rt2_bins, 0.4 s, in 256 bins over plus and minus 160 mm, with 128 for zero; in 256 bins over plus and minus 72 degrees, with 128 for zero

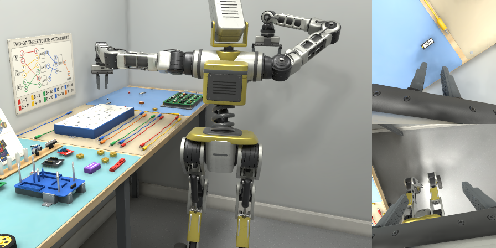R 310 -171 266, 0 -1 -100, 0 -100 1, 110. L 318 676 91, 0 2 -100, -49 87 2, 29. Base. Camera -1616 -80 536, 94 14 -30, 16 -99 2

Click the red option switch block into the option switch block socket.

0 128 128 128 128 128 128 0 128 128 128 128 128 128 187 141 128 127
